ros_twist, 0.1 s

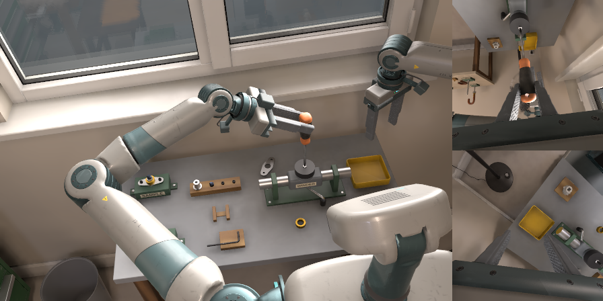R 642 -216 182, 0 -1 -100, -50 87 0, 80. L 585 13 301, 7 -85 -53, 100 8 0, 33. Base. Camera -235 191 1151, 67 3 -74, -8 -99 -11

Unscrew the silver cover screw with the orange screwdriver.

right_twist: {linear: {x: 0.000, y: 0.000, z: 0.000}, angular: {x: 0.00, y: 0.00, z: 0.00}}
right_gripper: {position: 0.080}
left_twist: {linear: {x: -0.001, y: -0.005, z: -0.002}, angular: {x: 0.71, y: 0.02, z: 0.03}}
left_gripper: {position: 0.030}
cmd_vel: {linear: {x: 0.000, y: 0.000}, angular: {z: 0.00}}
